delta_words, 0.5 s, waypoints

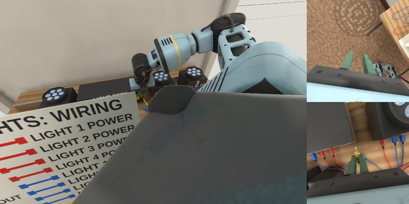R -57 458 464, -5 98 21, 97 0 25, 10. L -464 233 -461, -29 94 18, 54 0 84, 30. Base. Head -58 48. Camera 565, 0 74 67, 100 0 0

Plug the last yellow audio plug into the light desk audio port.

R left 24 down 36 near 5 ccw 1 close 10 L right 0 B500500500
